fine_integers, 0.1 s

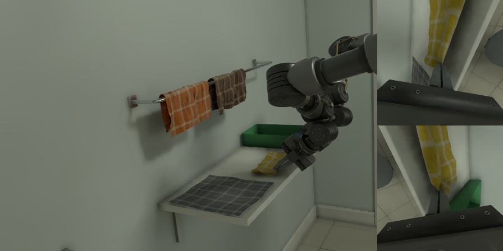R 561 -154 847, 76 0 -64, 64 0 76, 2. L 557 51 847, 76 0 -65, -65 0 -76, 2. Base. Camera 41 1253 1339, 57 -79 -23, -82 -56 -12
56062,-15371,84719,16980,17093,7939,201,55741,5059,84719,-17088,17027,-7943,199,0,0,0

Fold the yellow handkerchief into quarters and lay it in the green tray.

55860,-15374,84568,16977,17102,7929,360,55624,5030,84617,-17075,17015,-7953,0,1,0,4
